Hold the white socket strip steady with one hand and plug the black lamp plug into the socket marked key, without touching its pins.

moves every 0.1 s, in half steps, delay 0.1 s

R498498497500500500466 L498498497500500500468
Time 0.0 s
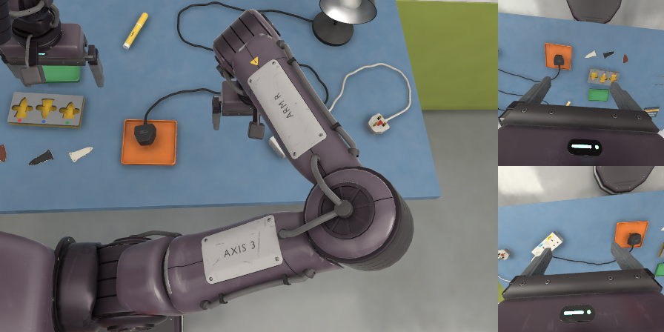C568 R517687348500600500400500493110e536597278 L435666354500600500400500493110e378577294

R507498502500490500500 L502502499496496495500
R519498511500476500500 L508508501493490488500
R537500525500454500500 L518516507486482478500
R557500537502430499500 L529522511475474468500
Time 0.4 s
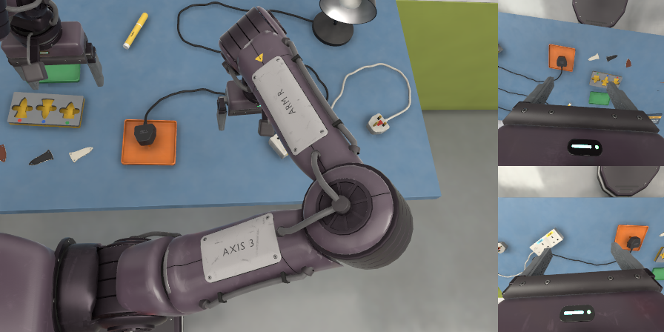C568 R520687350499600500402499479108e535596279 L437667354506600496401506487092e376578297

R568500546502418499500 L534526514469470463500
R575500548502414499500 L535528516466470463500
R577500547502412499500 L535526513465470464500
R576498545502412499500 L536524510463470465500
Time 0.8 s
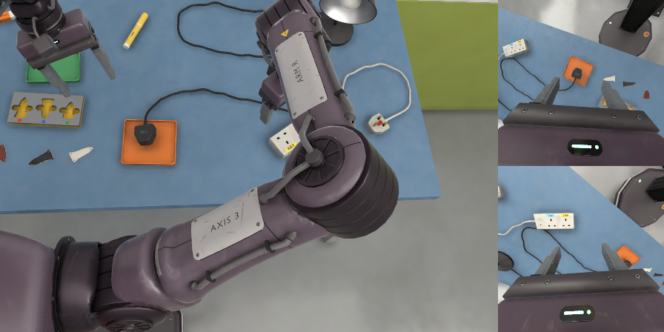C568 R536687361499600500433500426076e530593286 L445674358535591477411525462078e364590313

R573498545502412499500e473508564 L536522510459472466500
R570498545502414499500e482524565 L533522513457476467500
R569500543502414499500e479526564 L531520514456478469500
R563500539502412499500 L530516512454478470500
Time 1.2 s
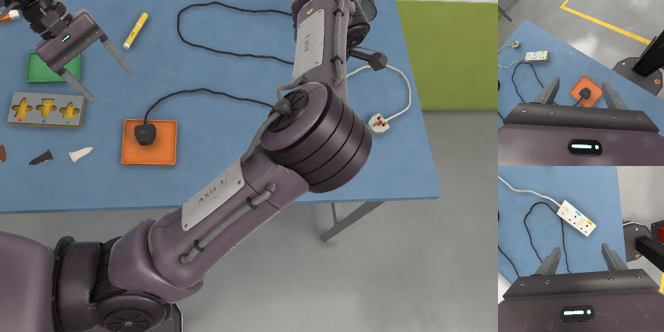C568 R553687371499600500493500400076e525594298 L453679361561569461428528437078e355610325

R556498533502416499500 L525512509454482473500
R545498526502424499500 L519508505456486476500
R532498518502440499500 L515504503467490480500
R519498511502460499500 L508502501477494487500
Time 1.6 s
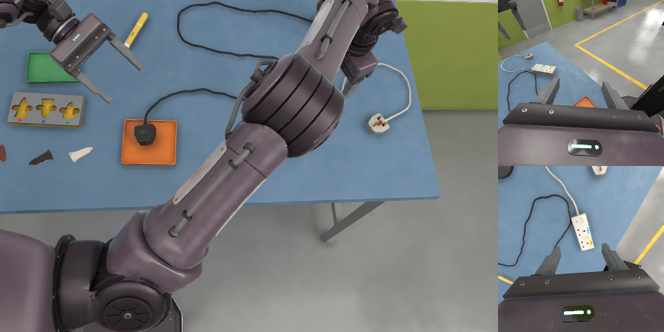C568 R565688379500600500551500414076e520599309 L458682364577540451441515420078e352632331

R508496504502480499500 L503500498488496494500
hold
hold
hold
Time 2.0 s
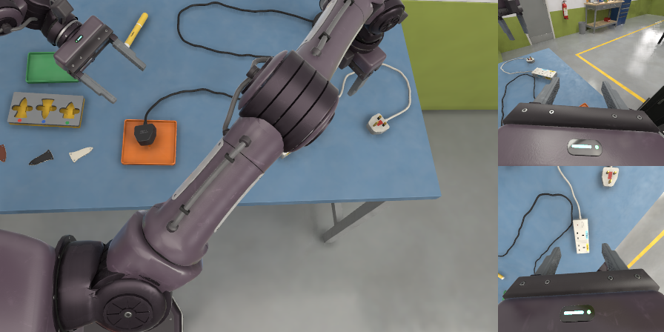C568 R567688380500600500563500422076e519600312 L459682364580533450444511418078e353639331

R498498497500500500500
hold
hold
L498496494
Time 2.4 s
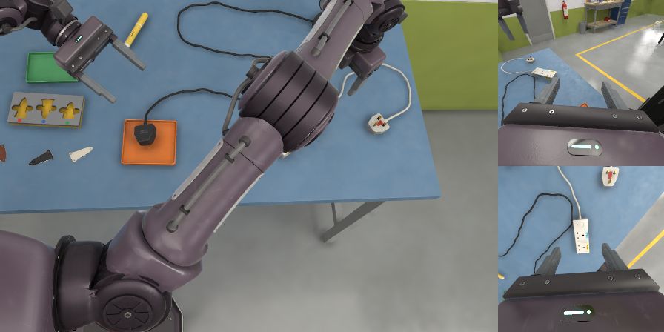C568 R567688380500600500563500422076e519601312 L459682364580533450444511418078e353639331

L497496492
hold
hold
hold
R498502497 L498502497
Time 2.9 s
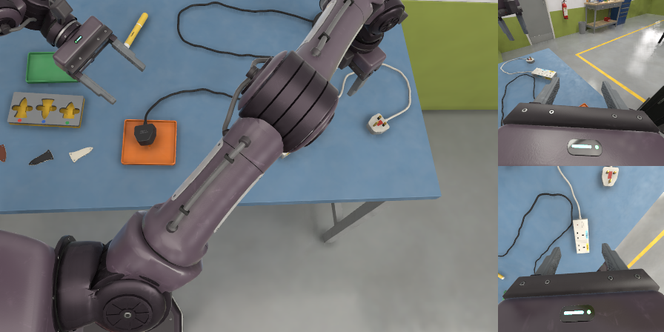C568 R567688380500600500563500422076e519600312 L459682364580533450444511418078e352639331

R499510496e499522508 L498510497e511516501
R499522496e499534508 L498522497e511530501
R498532497e499544508 L498532497e510538503
R498540497e499548508 L499540498e511542501
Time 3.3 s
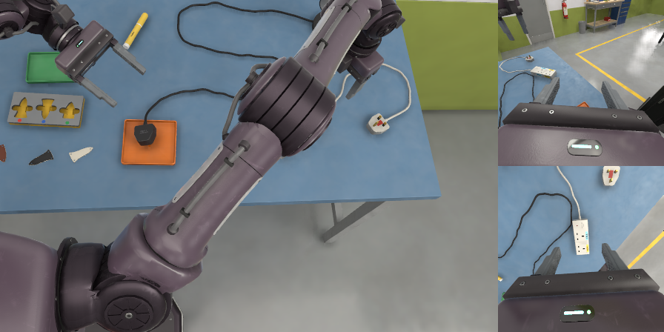C568 R567692380500600500563500422076e519603312 L459686364580533450444511418078e352642331

R498546497e502552509 L498548497e511546501
R498542497e502550509 L499542496e508542501
R498536497e499546508 L499536496e508540501
R496532495e496544508 L496534495e508538501
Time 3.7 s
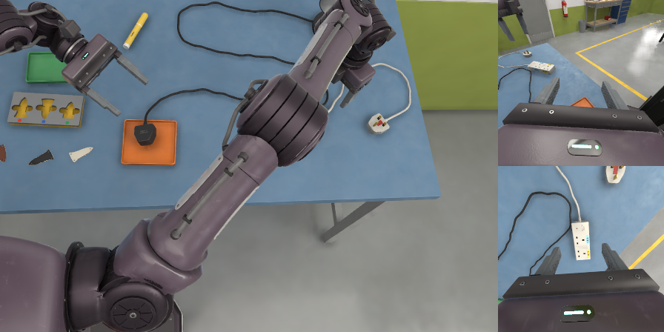C568 R567701380500600500563500422076e520613312 L459695364580533450444511418078e353651331

R496534495e498546507 L498536497e508540501
R498538497e499550508 L498538497e508542501
R499538498e499550508 L498540497e508544501
R498536497e499548508 L498536497e508542501
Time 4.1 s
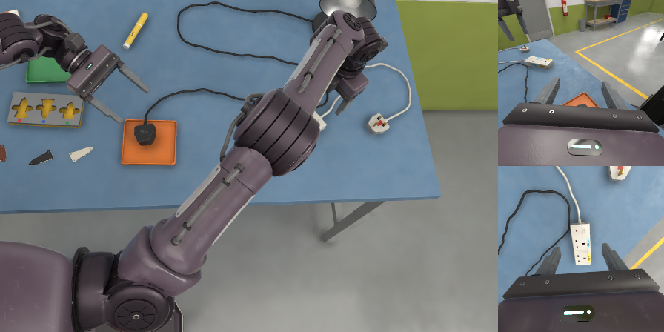C568 R567711380500600500563500422076e520621312 L459705364580533450444511418078e353660331

R498536497e499548508 L498536497e508542501
R498536497e499548508 L498538497e508540501
R498536497e499546508 L498538497e508540501
R498532497e498544507 L498532497e508538501
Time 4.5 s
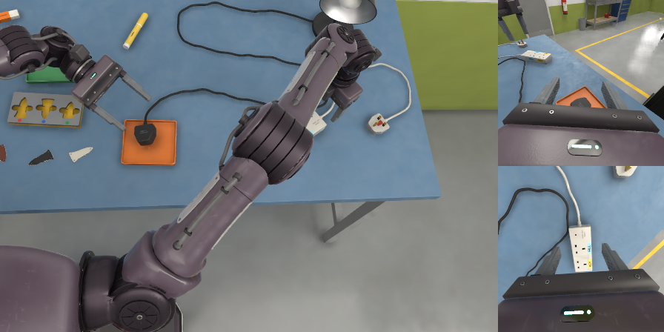C568 R567719380500600500563500422076e520630312 L459713364580533450444511418078e353669331

R498532497e498546507 L499532498e508540501
R498536497e498548507 L498538497e508542501
R498538497e499548508 L498540497e508542501
R498534497e498546507 L498534497e508540501
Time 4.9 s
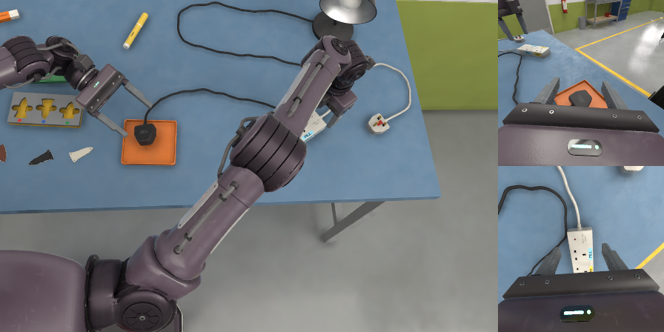C568 R567728380500600500563500422076e520638312 L459722364580533450444511418078e353677331

R498524497e496544505 L498526497e506536501
R498512497e496532505 L498514497e506524501
R498502497
hold
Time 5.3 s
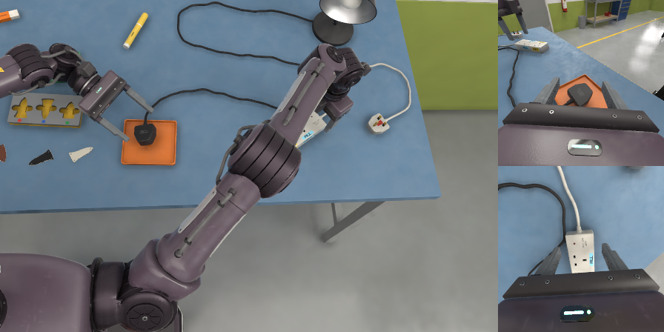C568 R567733380500600500563500422076e519646312 L459727364580533450444511418078e352684331

hold
hold
hold
R499512498 L504512495
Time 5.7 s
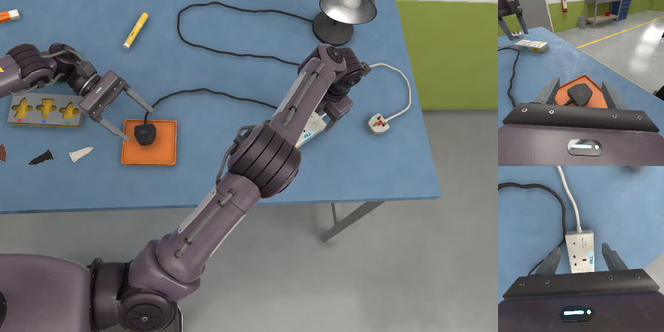C568 R567733380500600500563500422076e519646312 L459727364580533450444511418078e352684331

R499526498 L509524493
R499538498 L514534492
R497542500 L514538492
R497534500 L508530494
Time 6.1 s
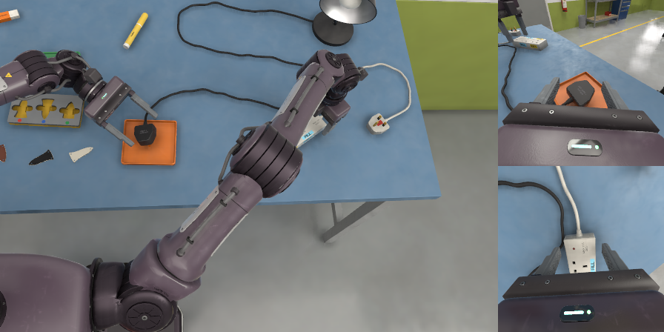C568 R567740380500600500563500422076e521648313 L462733363580533450444511418078e354686332

R498518497 L502518496500502497500
R498506497 L499508496
L499500496500500500500
L498498497
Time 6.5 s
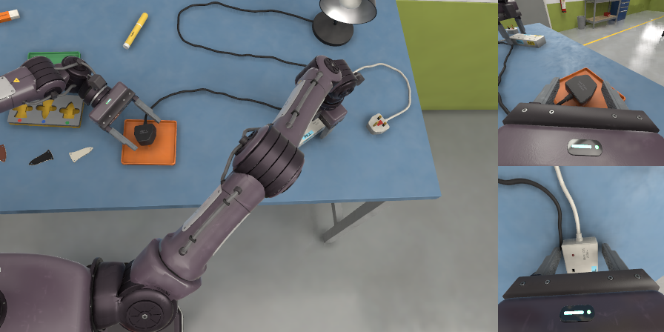C568 R567744381500600500563500422076e522651314 L463736363580532449443511419078e357689332

R498496497500500500460 L496498498500500500460
R498496497500500500460 L498498497500500500460
R498498497502500499460 L499498498500500500460
hold
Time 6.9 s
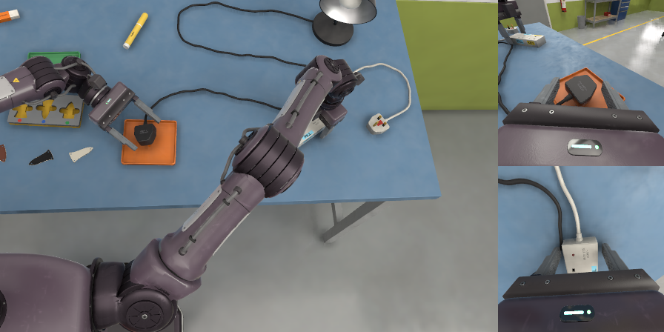C568 R567744381500600500563500422076e522651314 L463736362580532449443511418078e356689332

R498496497500500500460
R498496497500500500460 L499500496500500500460
R498496497500500500490 L498500497500500500490
R498496497500500500490 L498500497500500500490
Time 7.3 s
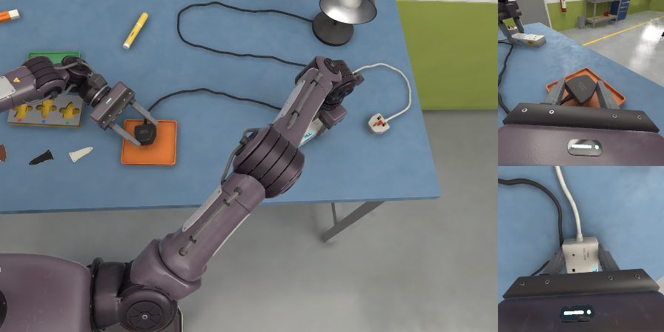C568 R567744381500600500563500422058e522650313 L463736363580532449443511418056e357689332

R498496497500500500490 L498500497502500499490
hold
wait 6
R496494495
hold
